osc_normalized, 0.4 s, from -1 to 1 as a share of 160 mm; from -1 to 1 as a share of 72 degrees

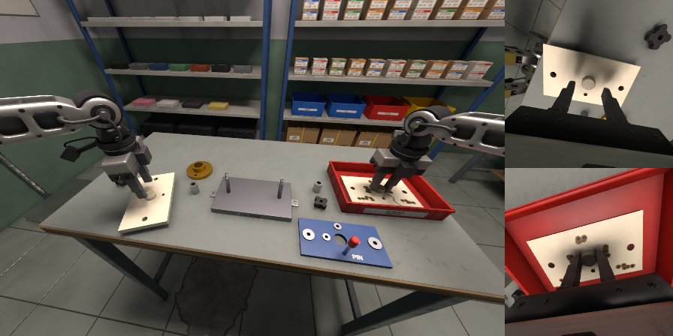R 484 -375 30, 0 0 -100, -11 -99 0, 28. L 433 300 71, 0 0 -100, 97 25 0, 50. Base. Head 1 40. Camera 125 2 399, 76 2 -64, 2 -100 0

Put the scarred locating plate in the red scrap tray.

[0.003, -0.003, -0.011, 0.000, 0.000, 0.000, 0.09, 0.000, 0.000, -0.094, 0.000, 0.001, 0.009, 0.10, 0.000, 0.000, 0.000, 0.000, 0.000]
